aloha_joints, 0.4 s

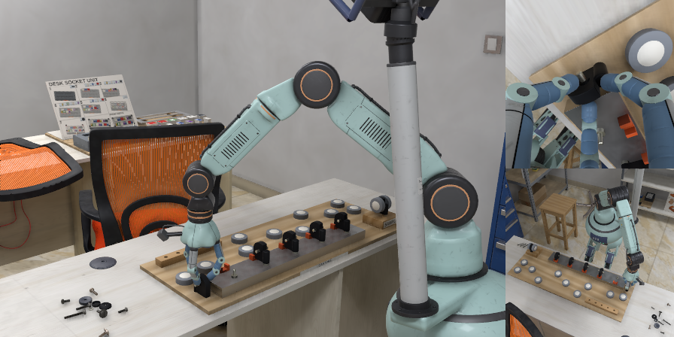R joints -40 38 92 -10 43 107, 391 355 62, 0 0 -100, 50 -87 0, 28, tips 0 -22 147, 19 11 147, -19 10 147. Torso joints 214. Base. Camera -651 1129 748, 71 -64 -30, -67 -75 2
[-0.703, 0.662, 1.603, -0.168, 0.749, 1.864, 0.19, 0.000, -0.022, 0.147, 0.019, 0.011, 0.147, -0.019, 0.010, 0.147, 0.214, 0.000, 0.000, 0.000]

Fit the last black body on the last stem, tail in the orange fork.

[-0.702, 0.662, 1.603, -0.168, 0.748, 1.864, 0.11, 0.000, -0.016, 0.147, 0.014, 0.008, 0.147, -0.014, 0.007, 0.147, 0.214, 0.000, 0.000, 0.000]
